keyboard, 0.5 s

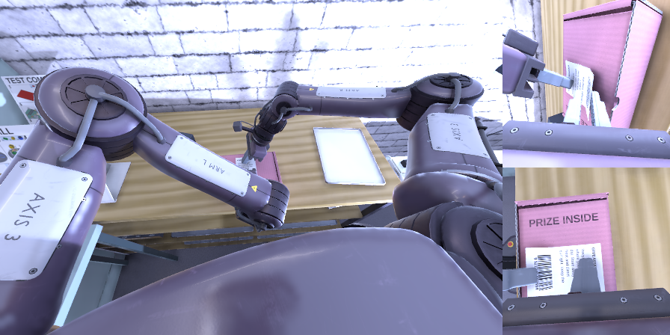R -25 519 382, -42 91 -4, -10 0 100, 0. L -13 508 300, -8 61 79, 6 79 -61, 13. Base. Head -18 56. Camera 609, 0 83 56, 100 0 0

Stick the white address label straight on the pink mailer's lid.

R> r13 s11 L> a9 r18 s14 k8 l2
